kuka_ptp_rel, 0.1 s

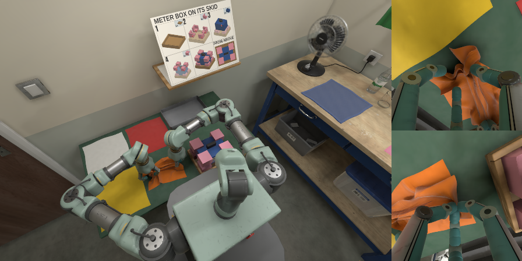R joints 88 14 -99 109 113 -97 -85, 409 -1 45, 0 0 -100, -86 -50 -1, 0, tips 0 -7 145, 8 4 145, -7 0 144. L joints 76 40 -84 118 -138 112 37, 424 165 45, 0 0 -100, 100 -7 0, 45, tips 0 34 147, 25 -14 147, -25 -15 147. Torso joints 324. Base. Camera -52 143 993, 51 -29 -81, -49 -87 0

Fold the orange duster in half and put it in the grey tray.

R: GRIP(25.3)
L: PTP_REL {A1 1.05, A2 0.30, A3 0.05, A4 0.41, A5 0.90, A6 0.35, A7 -1.58}
L: GRIP(56.1)
L: SET_thumb({thumb_x 0.0, thumb_y 4.5, thumb_z 0.3})
L: SET_index({index_x 4.3, index_y -3.1, index_z -0.1})
L: SET_middle({middle_x -5.1, middle_y -3.4, middle_z -0.1})
